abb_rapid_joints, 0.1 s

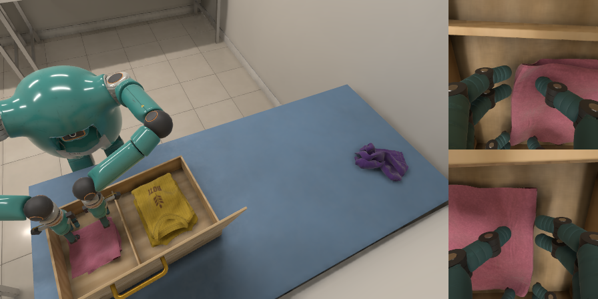R joints 127 60 -101 109 -77 68 68, 476 -112 50, -1 3 -100, -100 -6 0, 26, tips 0 -22 145, 12 21 146, -12 21 147. L joints 127 43 -96 99 -77 69 82, 474 -1 50, 0 -6 -100, 100 3 0, 25, tips 0 22 146, 12 -21 147, -12 -20 147. Torso joints 386. Base. Camera 971 190 1030, -49 31 -82, 47 88 5
T_ROB_R: MoveAbsJ [126.6,59.8,-100.6,109.0,-77.1,68.3,67.7], vmax, fine, tool0;
T_ROB_R: g_MoveTo 25.6;
T_ROB_R: Set_thumb [0.0,-22.0,145.1];
T_ROB_R: Set_index [11.5,20.6,146.3];
T_ROB_R: Set_middle [-11.5,20.6,146.7];
T_ROB_L: MoveAbsJ [126.7,42.8,-96.0,99.5,-76.7,68.9,81.8], vmax, fine, tool0;
T_ROB_L: g_MoveTo 25.5;
T_ROB_L: Set_thumb [0.0,22.0,145.7];
T_ROB_L: Set_index [11.5,-20.6,146.7];
T_ROB_L: Set_middle [-11.5,-20.4,146.7];
Set_torso [386.3];
Set_base [0.0,0.0,0.0];

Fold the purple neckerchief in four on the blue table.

T_ROB_R: MoveAbsJ [126.0,58.6,-99.7,105.3,-72.1,71.6,64.0], vmax, fine, tool0;
T_ROB_R: g_MoveTo 25.7;
T_ROB_R: Set_thumb [0.0,-22.1,145.1];
T_ROB_R: Set_index [11.5,20.7,146.2];
T_ROB_R: Set_middle [-11.5,20.7,146.7];
T_ROB_L: MoveAbsJ [125.7,42.5,-94.5,96.0,-71.8,71.7,77.7], vmax, fine, tool0;
T_ROB_L: g_MoveTo 25.7;
T_ROB_L: Set_thumb [0.0,21.5,145.6];
T_ROB_L: Set_index [11.5,-20.7,146.7];
T_ROB_L: Set_middle [-11.5,-20.5,146.7];
Set_base [0.1,-0.2,0.0];
